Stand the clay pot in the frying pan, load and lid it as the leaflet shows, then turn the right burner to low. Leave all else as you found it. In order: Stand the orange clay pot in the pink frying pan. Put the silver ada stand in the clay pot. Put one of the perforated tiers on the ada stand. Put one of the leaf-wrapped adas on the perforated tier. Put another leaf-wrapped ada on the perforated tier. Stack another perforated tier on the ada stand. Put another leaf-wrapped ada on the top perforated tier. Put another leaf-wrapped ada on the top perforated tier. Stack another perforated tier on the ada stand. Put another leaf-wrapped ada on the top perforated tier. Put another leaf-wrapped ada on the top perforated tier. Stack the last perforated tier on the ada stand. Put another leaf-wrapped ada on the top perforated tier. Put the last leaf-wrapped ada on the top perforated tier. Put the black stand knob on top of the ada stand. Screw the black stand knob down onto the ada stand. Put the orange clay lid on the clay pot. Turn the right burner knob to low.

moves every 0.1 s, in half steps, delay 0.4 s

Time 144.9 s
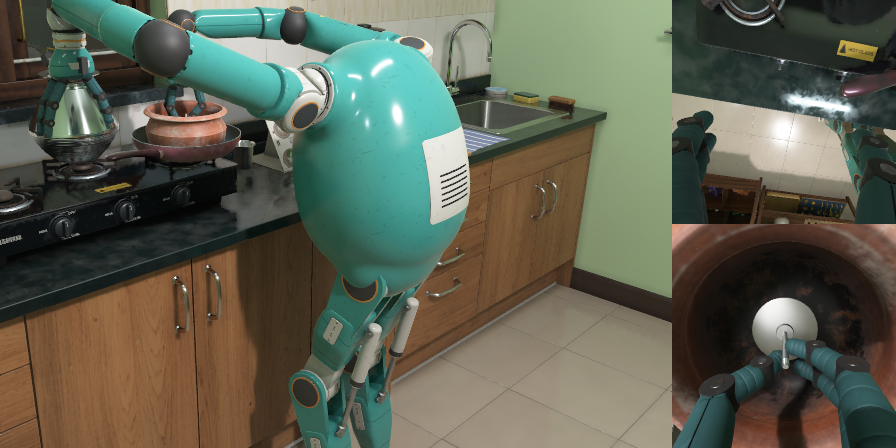C521 R408610716500600500405500468001t500495644i512509646m488516647e473554752 L375590615500600500558500582126t500575645i512426647m488426647e430545567

R500480500500502500500t500496500i500504500m500505500
R498460500500508500500t500488500i500508500m500508500
R498444500500508500500t500487501i500509500m500506500
R500442500t500489501m500502500
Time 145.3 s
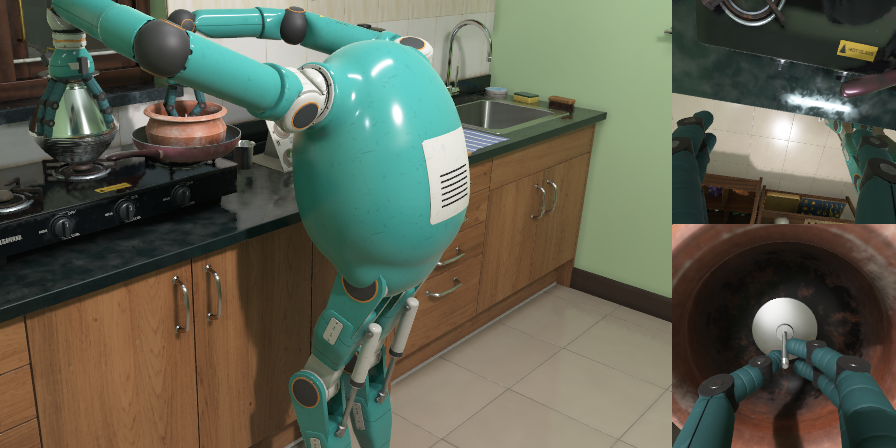C521 R408610716500600500407500464004t500493644i512510646m488517647e473554752 L375590615500600500558500582126t500575645i512426647m488426647e430545567

R500450500m500498500
R500462500
R500478498
R500494500
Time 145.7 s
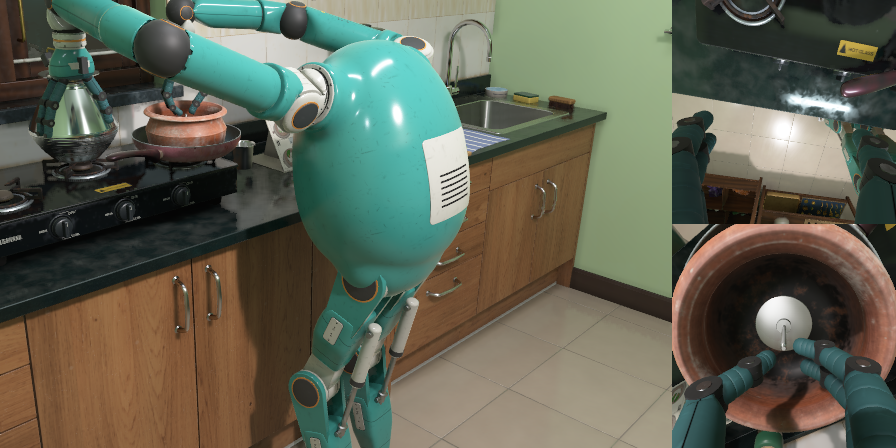C521 R407601716499600500405499468022t500482645i512518646m488524647e473551751 L375590615500600500558500582126t500575645i512426647m488426647e430545567

hold
Ri500501501
Rt500499501m500501500
Rt500492503i500508503m500508502
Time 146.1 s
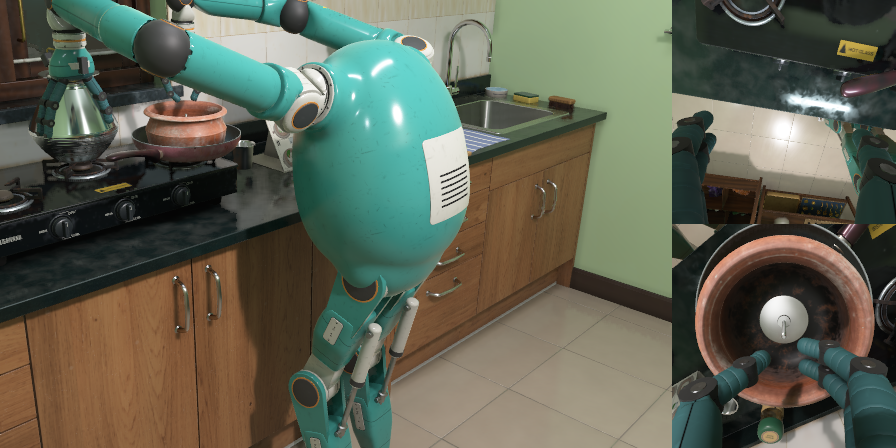C521 R408594716500600500405500468026t500478645i512521646m488521647e474547749 L375590615500600500558500582126t500575645i512426647m488426647e430545567

Rt500478505i500524504m500524504
Rt500458502i500539502m500539502
Rt500457499i500541499m500541499
Rt500466495i500530496
Rt500483496i500519496m500519496
Rt500493497i500509497
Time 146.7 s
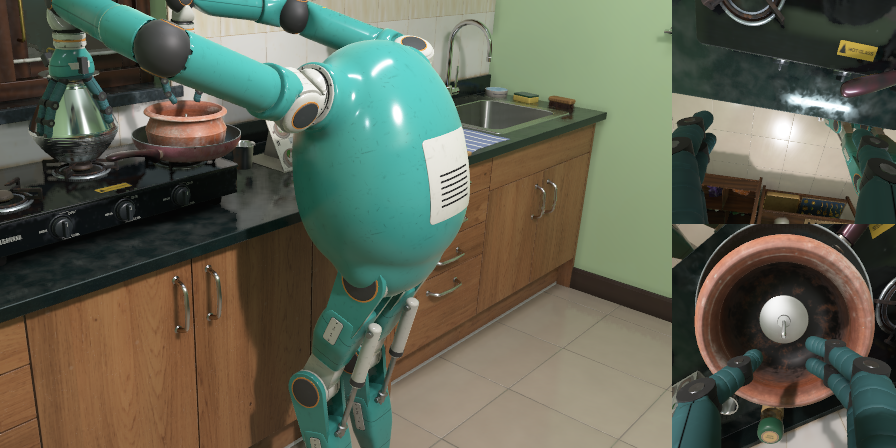C521 R408594716500600500405500468052t500465649i512534650m488535650e474547749 L375590615500600500558500582126t500575645i512426647m488426647e430545567

hold
R503500503t500503499i500497499m500497499e503492503
R524500522t500512500i500488500m500488500e517488534
R546498543t500512500i500488500
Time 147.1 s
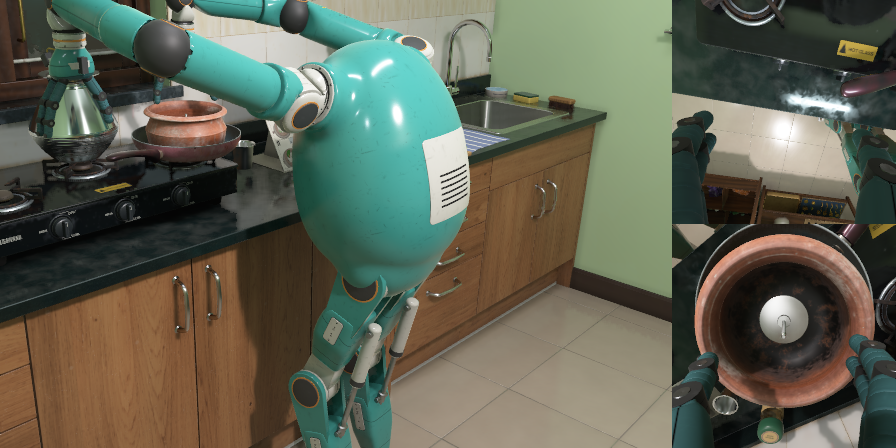C521 R408594716500600500405500468126t500426646i512571648m488571648e474547749 L375590615500600500558500582126t500575645i512426647m488426647e430545567

R570500565t500511500i500489500m500489500
R584498576500500498500t500507500i500489500m500489500
R593498582t500506500i500489500m500489500e577494597
R595500582t500505500i500489500m500489500e587494591
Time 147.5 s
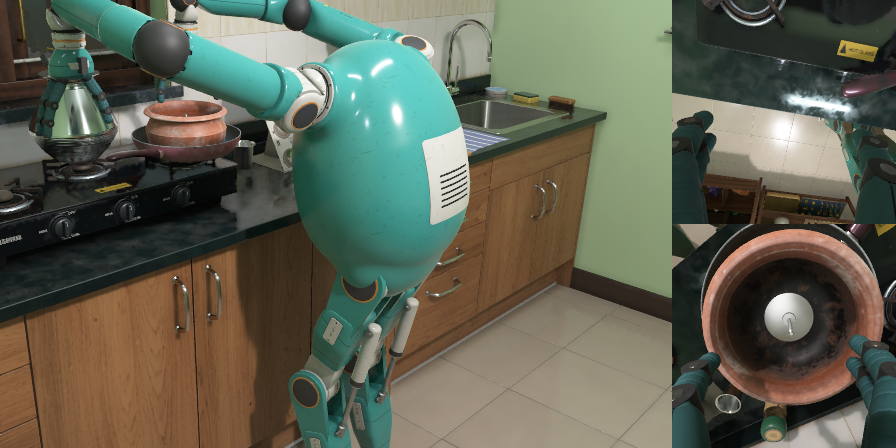C521 R411594719500600500405500468116t500433646i512566647m488566647e475546752 L375590615500600500558500582126t500575645i512426647m488426647e430545567

R595504582t500506499i500489498m500489499e592500584
R593514582t500507499i500489494m500489495e594508576
R590524583t500508499i500488489m500489490
R591532581t500509499i500487486m500487485
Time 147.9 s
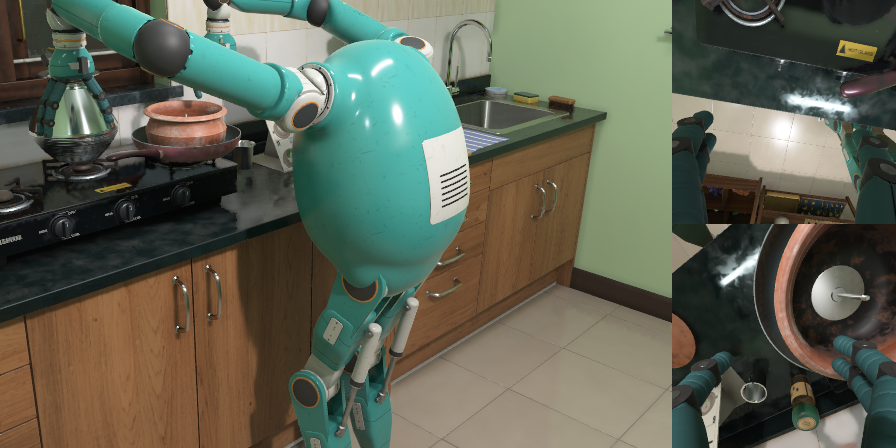C521 R429594735499600500405500468093t500442646i512553647m488553647e489545773 L375590615500600500558500582126t500575645i512426647m488426647e430545567

R589536579t500509496i500488489m500489488
R587538579t500509493i500489494m500489493
R587540579t500509489i500490498m500490497e612514531
R590540577t500512487i500494499m500494499e614510521
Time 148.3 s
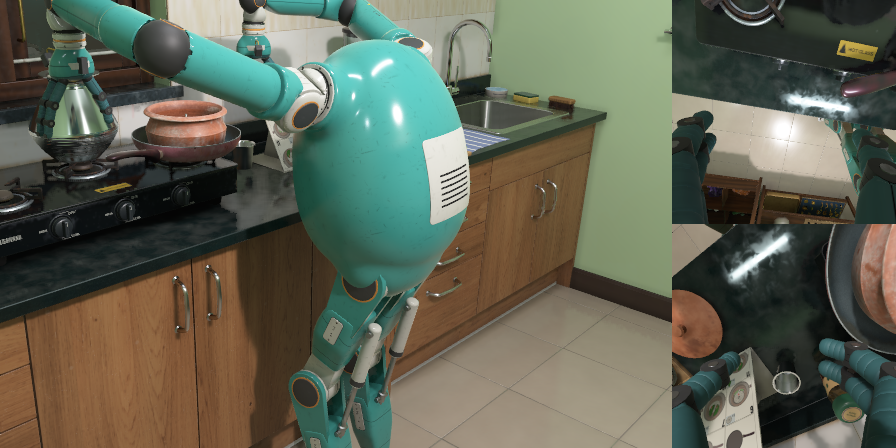C521 R449598753500600500405500468071t500450645i512538639m488538640e510546790 L375590615500600500558500582126t500575645i512426647m488426647e430545567

R590540577t500510491i500496500m500495500e614510511
R590542577t500508495i500498500m500497500e612510502
R587538579t500506499e610504492
R588542577t500506500e602502484
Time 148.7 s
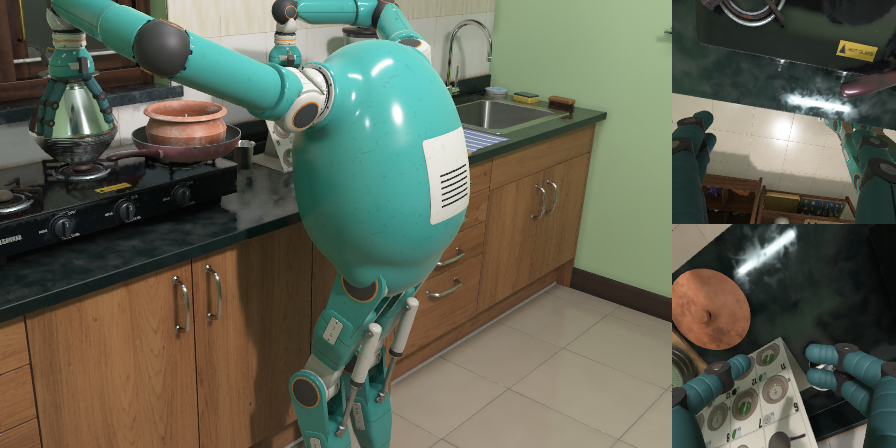C521 R468606770500600500405500468045t500463636i512525631m488525631e533551799 L375590615500600500558500582126t500575645i512426647m488426647e430545567

R588538577500500500500
R590542577t500505499i500498499m500498499
R590542577t500502500i500499500m500499500
R590540577t500500499i500498499
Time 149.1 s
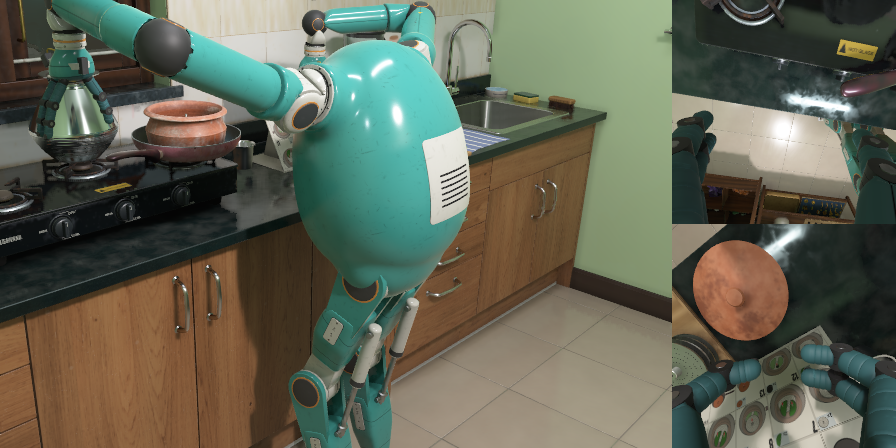C521 R488615787500600500405500468032t500473629i512522631m488522631e558553800 L375590615500600500558500582126t500575645i512426647m488426647e430544567

R590540575500500500500t500500501i500501500m500501500
R590540575m500501500
R585538572
R578534566
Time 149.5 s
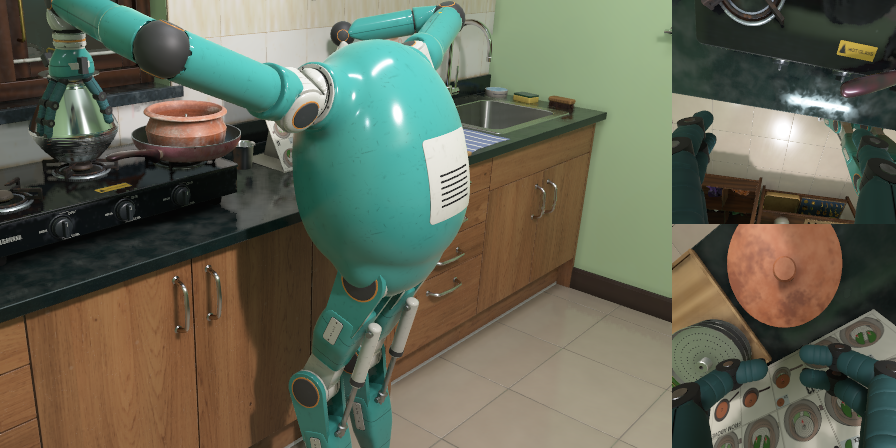C521 R507624803500600500405500468026t500478629i512521630m488521630e578551794 L375590615500600500558500582126t500575645i512426647m488426647e430545567

R562528553
R543520536
R523510517
hold
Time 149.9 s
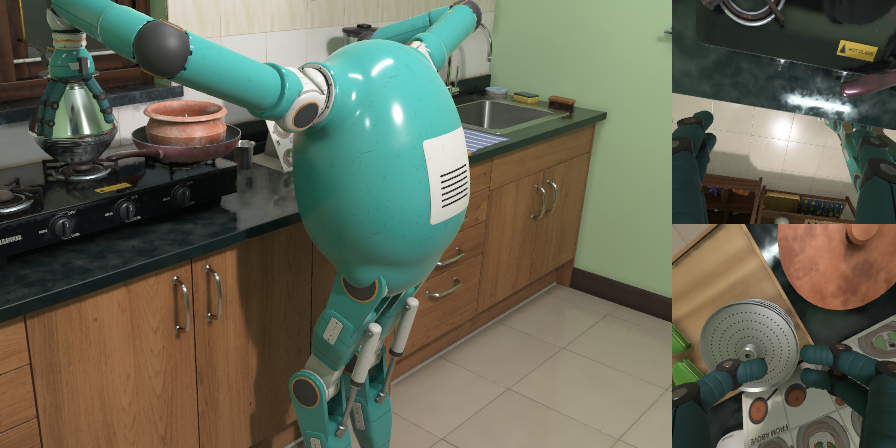C521 R526632819500600500405500468027t500477630i512521630m488522630e588549788 L375590615500600500558500582126t500575645i512426647m488426647e430545567

hold
hold
R498516500499500506500
R498534500495500511500
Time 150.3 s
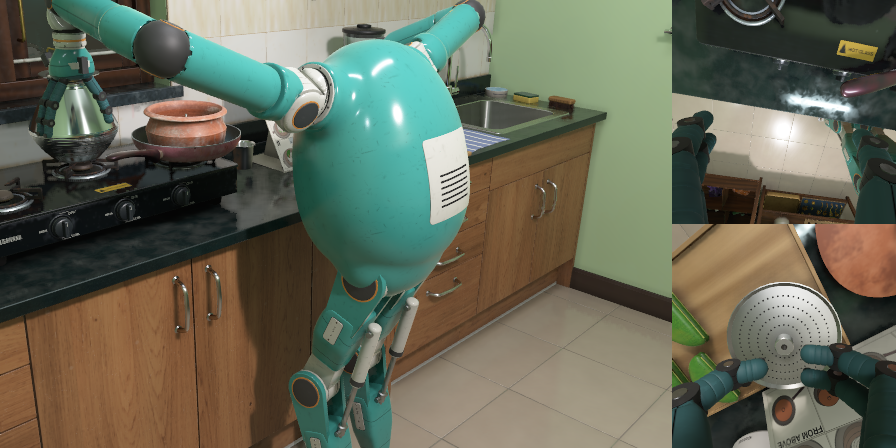C521 R535636826500600500405500468027t500478630i512522630m488522630e590548786 L375590615500600500558500582126t500575645i512426647m488426647e430545567

R498540500495500511500
R498534500498500508500
R500530498
R500526498
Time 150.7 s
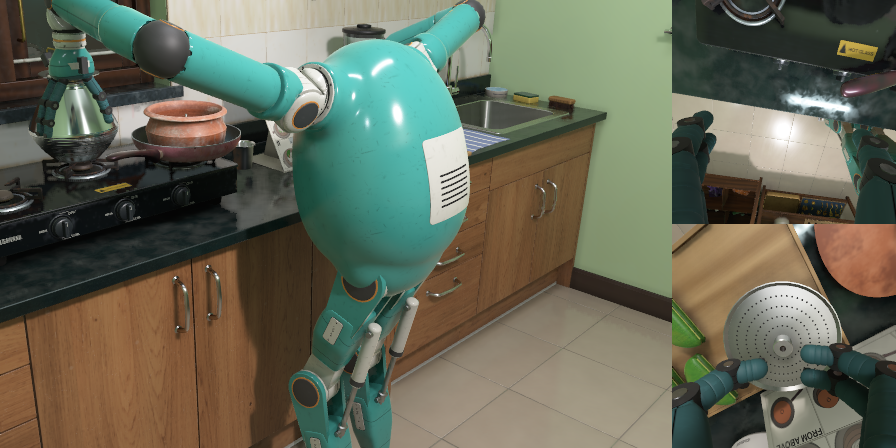C521 R534638826498600499405497468027t500478630i512522630m488522630e590549786 L375590615500600500558500582126t500575645i512426647m488426647e430545567

R500516500
hold
hold
hold
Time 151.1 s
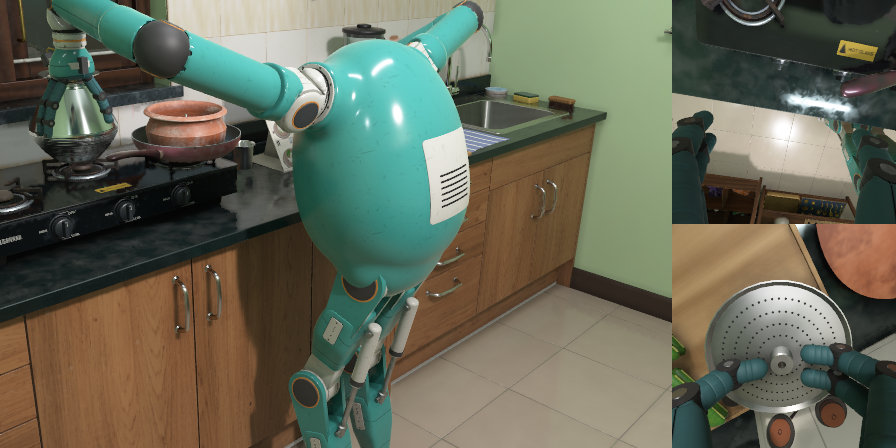C521 R534646825493600498406493468027t500478630i512522630m488522630e589550787 L375590615500600500558500582126t500575645i512426647m488426647e430545567

Rt500505499i500495500m500495500
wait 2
Rt500498500i500495500m500495500
Ri500495500m500495500
Rm500495500
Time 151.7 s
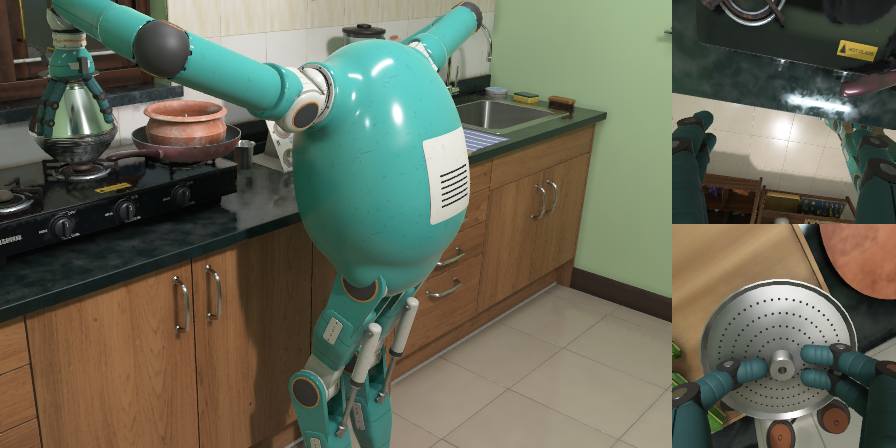C521 R534647826493600498406493468026t500478630i512521630m488521630e589551788 L375590615500600500558500582126t500575645i512426647m488426647e430545567

Ri500495500m500495500
Ri500495500m500495500
Ri500495500m500501500
Ri500495500m500501500
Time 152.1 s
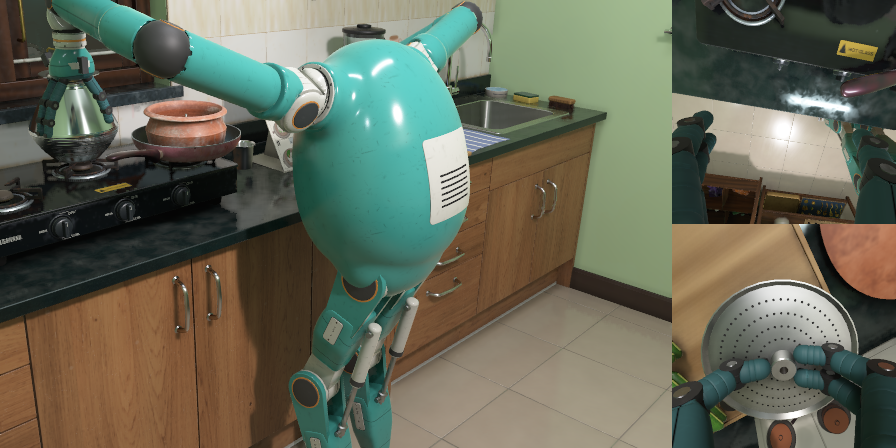C521 R534647826493600498406493468018t500479630i512515630m488515630e589550788 L375590615500600500558500582126t500575645i512426647m488426647e430545567

Rt500509497i500496498m500495497
Rt500514494i500493495m500490495
Rt500510496i500495496m500493497
Rt500510495i500493495m500492496
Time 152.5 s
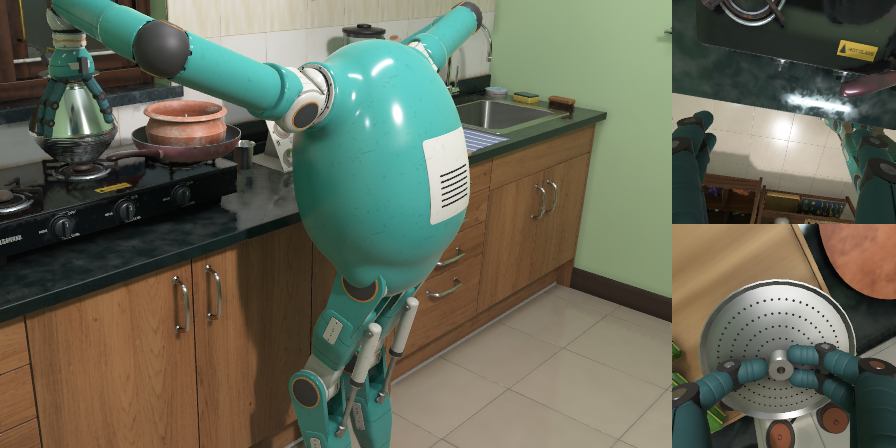C521 R534647825493600498406493468016t500478630i512510631m488511631e589551788 L375590615500600500558500582126t500575645i512426647m488426647e430545567

Rt500511494i500491494m500490495
Rt500512493m500489494
R500496500
R500490500
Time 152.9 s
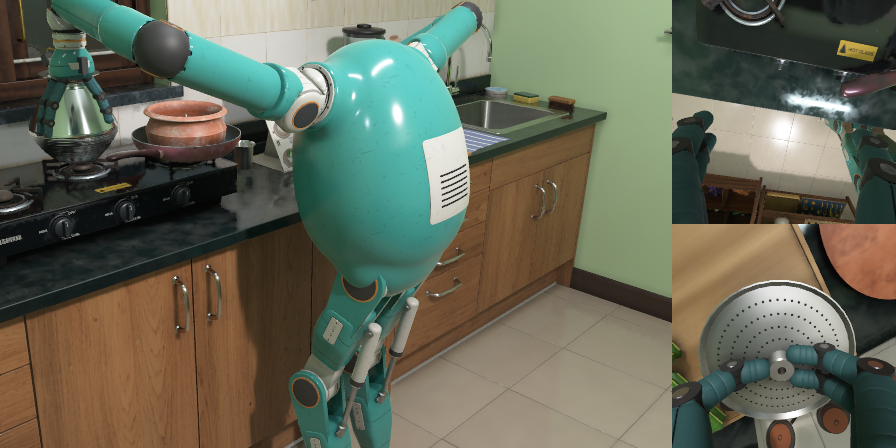C521 R534647825493600498406493468013t500481629i512510631m488512631e589550788 L375590615500600500558500582126t500575645i512426647m488426647e430545567

R498470500i500490493
R495444497
R472434477
R443440453500500498500t500513493
R420450433501500496500t500514492i500488492m500487493
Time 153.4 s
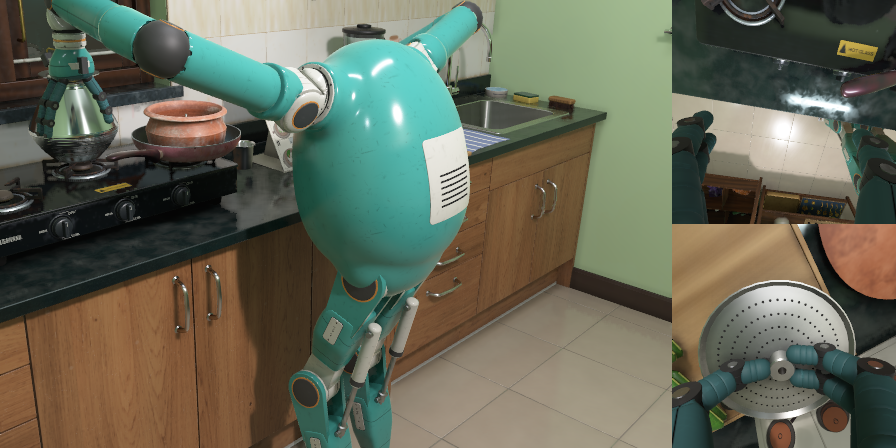C521 R534646825493600498406493468013t500481629i512510631m488512631e589550787 L375590615500600500558500582126t500575645i512426647m488426647e430545567

R410456425501500494500t500516491i500487491m500486492
R407458422t500517490m500485491
R407460422499500496500
R409460423501500494500i500486490e426516539
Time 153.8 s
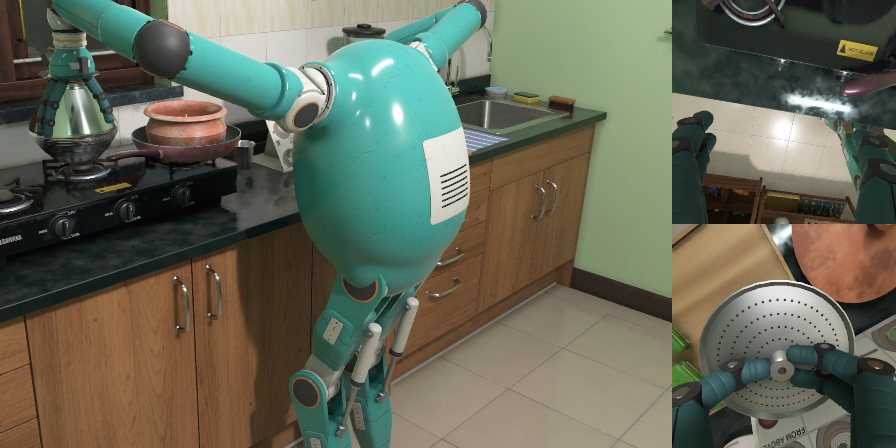C521 R528634820493600498405493468013t500481629i512510631m488512631e591548785 L375590615500600500558500582126t500575645i512426647m488426647e430545567

R409460421e416510537
R407458420500500498500e409504533
R409460421498500498500
R409460421
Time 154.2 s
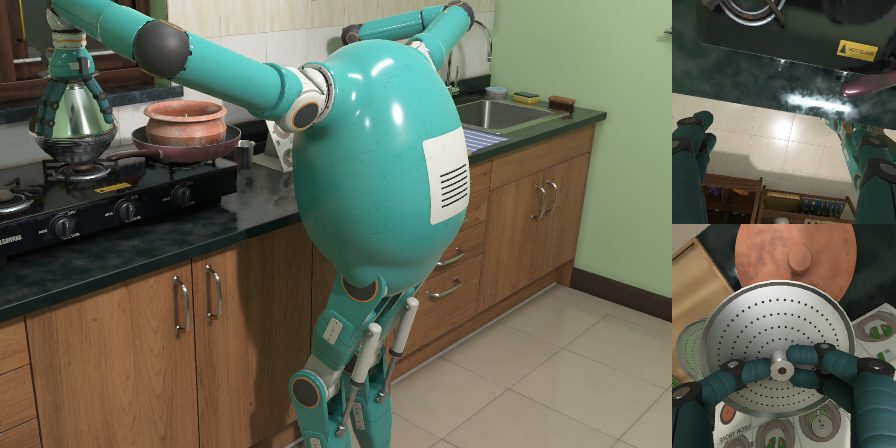C521 R508624804497600499405497468013t500481630i512510631m488512631e582551792 L375590615500600500558500582126t500575645i512426647m488426647e430545567

R409460419
R411460419500500500500
R411460419e381486490
R411460419e382480478
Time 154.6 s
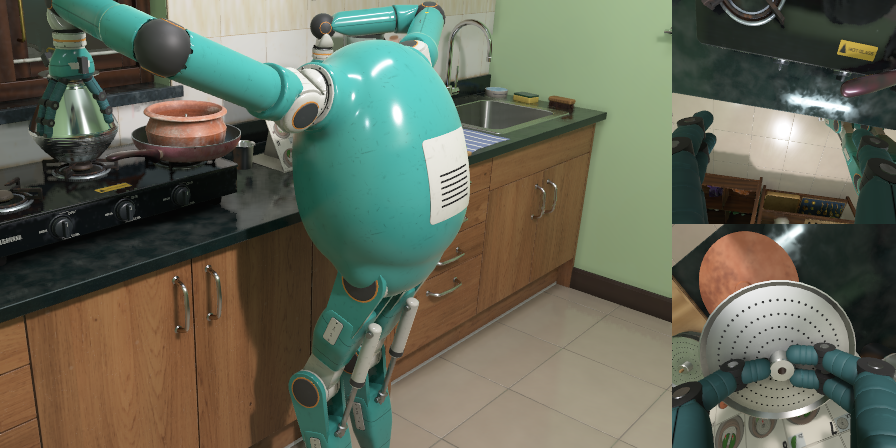C521 R488616787500600500405500468013t500481630i512510631m488512631e562553799 L375589615500600499558500582126t500575645i512426647m488426647e430544567

R411460419e384480468
R409458419
R409462419
R410466417
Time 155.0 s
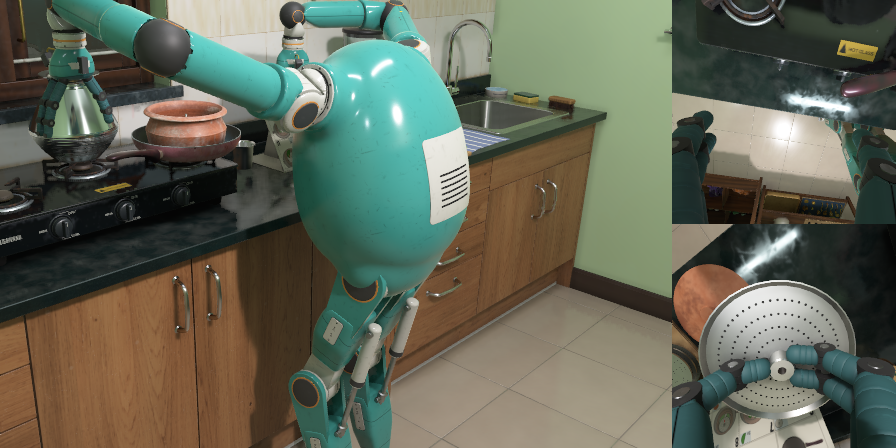C521 R469607769500600500405500468013t500481630i512510631m488512631e536552800 L375590615500600499558500582126t500575645i512426647m488426647e430544567

R408476416499500504500
R408486416499500506500e412488427
R408494416499500506500e419492423
R408498414498500508500e422498417
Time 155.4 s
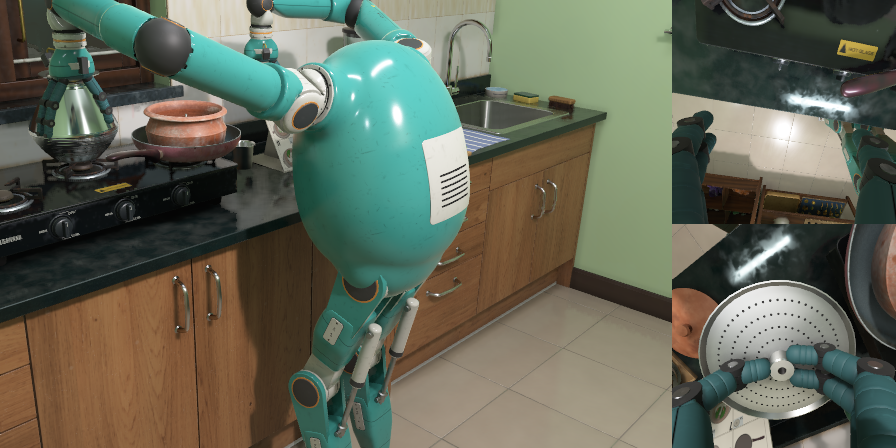C521 R449598751500600500405500468013t500481630i512510631m488512631e511548791 L375590615500600499558500582126t500575645i512426647m488426647e430544567

R408502414498500508500e427502412
R416502424498500508500
R431508440498500508500
R453520461
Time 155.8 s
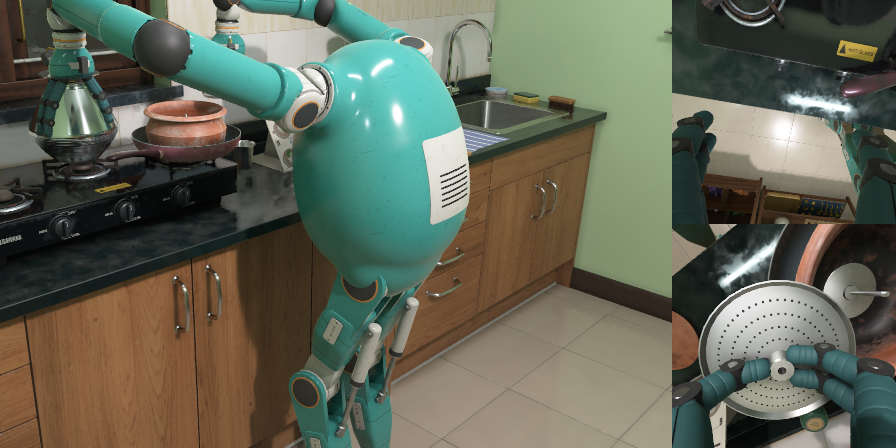C521 R429594733498600499405498468013t500481630i512510631m488512631e491545775 L375589615500600500558500582126t500575645i512426647m488426647e430545567

R476532480
R491530494
R500514500
hold
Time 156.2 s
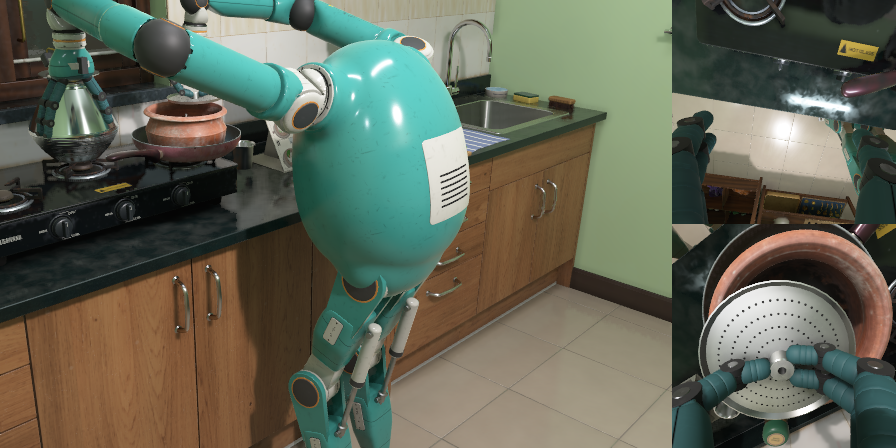C521 R411596716494600498405494468013t500481630i512510631m488512631e477547757 L375590615500600500558500582126t500575645i512426647m488426647e430544567

hold
hold
R498504500
R498508500500500502500
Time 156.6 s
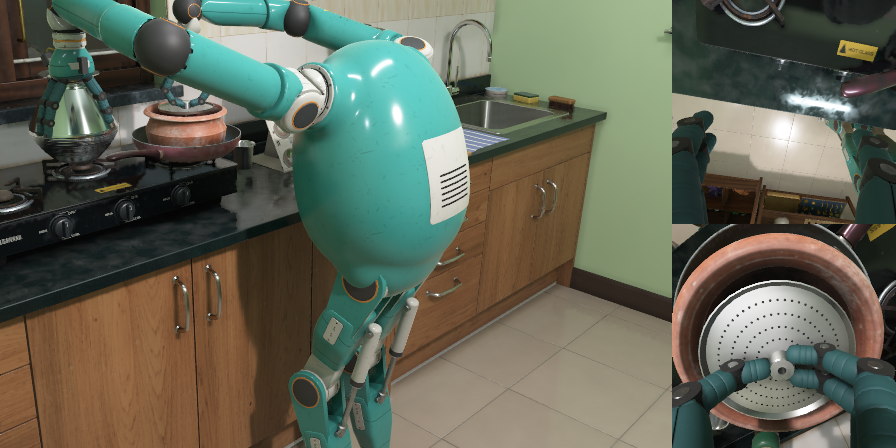C521 R408601714493600497405492468013t500481630i512510631m488512631e475550754 L375590615500600500558500582126t500575645i512426647m488426647e430544567

R497510497501500504500
R498510498
R500510498
R500510500
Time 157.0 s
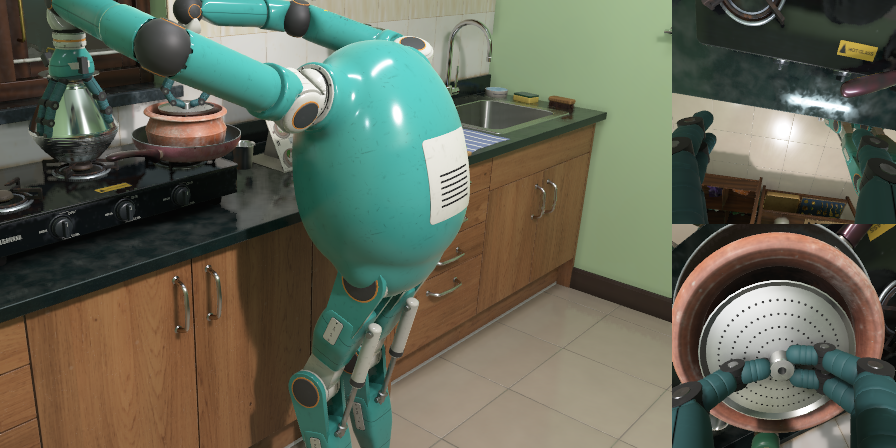C521 R408601714492600497405492468013t500481630i512510631m488512631e475550754 L375590615500600500558500582126t500575645i512426647m488426647e430544567

R500510500
R500510500
R500510500
R500506500
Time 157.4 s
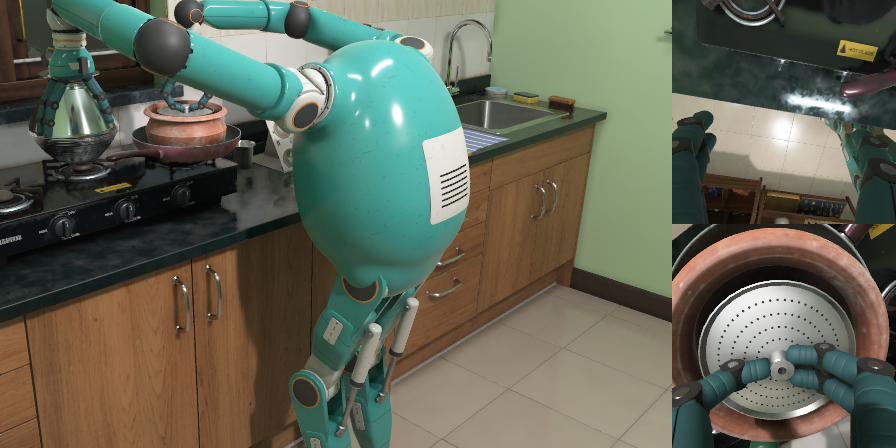C521 R407603713491600498406490468013t500481630i512510631m488512631e475551755 L375590615500600500558500582126t500575645i512426647m488426647e430544567

hold
R500500500
hold
hold
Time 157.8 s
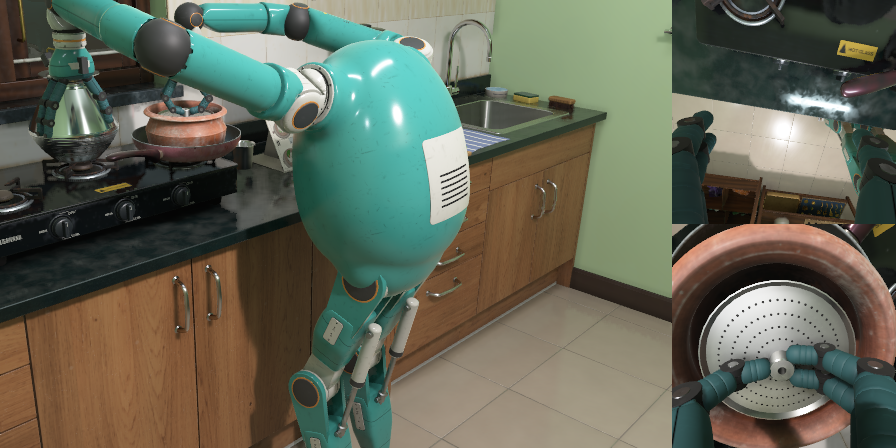C521 R407606713491600498406490468013t500481630i512510631m488512631e475552755 L375590615500600500558500582126t500575645i512426647m488426647e430544567

R500512500
R500530500
R500546500e497518503
R500564500i500487493m500485492e495526503
R500572502e493534505
R500582502e490540506
R493502503500500500500t500516495m500484494 L491502502e500500500
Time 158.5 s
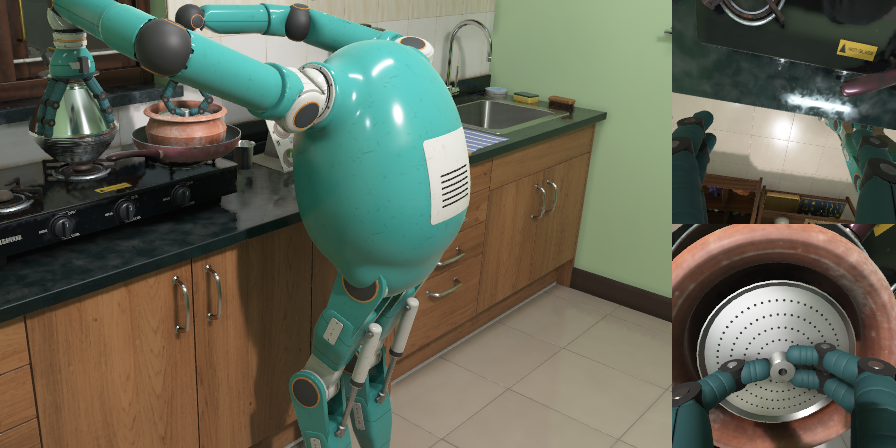C521 R407607713490599498406489468013t500481628i512510630m488513631e475553756 L375589615500600500558500582126t500575645i512426647m488426647e430544567

hold
L494492501
hold
R500508500500500500500
